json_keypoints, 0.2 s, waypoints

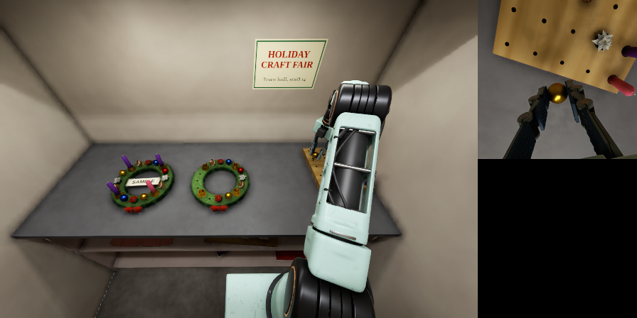R 619 -250 126, 0 0 -100, -80 -59 0, 30. Base. Camera 0 134 726, 70 0 -72, -1 -100 0
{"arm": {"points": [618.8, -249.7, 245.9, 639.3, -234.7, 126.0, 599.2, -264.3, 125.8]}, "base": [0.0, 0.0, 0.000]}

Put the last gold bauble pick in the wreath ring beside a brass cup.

{"arm": {"points": [612.0, -144.7, 256.4, 629.3, -133.0, 136.4, 594.8, -158.0, 136.5]}, "base": [0.0, 0.8, 0.000]}
